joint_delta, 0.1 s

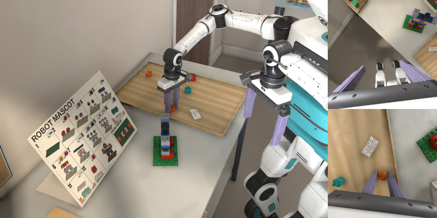R joints 72 72 -88 95 -97 75 -84, 434 -429 22, 0 0 -100, 95 32 0, 36. L joints 109 25 -85 108 111 -97 85, 368 60 277, 0 0 -100, 0 -100 0, 128. Torso joints 353. Base. Camera 977 673 1001, -32 -71 -63, -91 42 0

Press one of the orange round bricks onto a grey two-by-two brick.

R500500500500500500500464 B500500500
